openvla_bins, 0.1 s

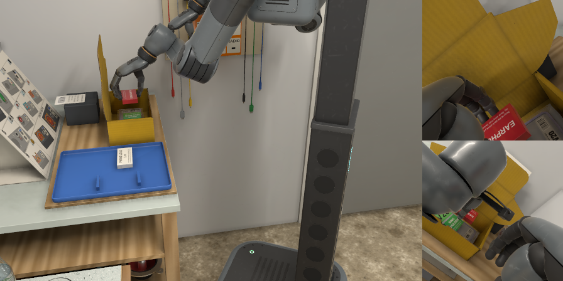R -105 -321 1553, 0 88 47, -98 9 -16, 36, tips 16 21 124, 26 73 125, 6 73 124, -15 73 121. L -276 -159 1492, -6 89 46, 98 -5 21, 45, tips 17 -15 123, 26 -77 125, 6 -77 125, -15 -76 121. Base. Camera 1490, -1 -88 -47

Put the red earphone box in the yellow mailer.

128 128 128 128 128 128 95 128 128 128 128 128 128 128 128 128 128 128 128 129 139 134 127 129 130 80 128 128 128 128 128 128 128 128 128 128 128 128 128 128 128
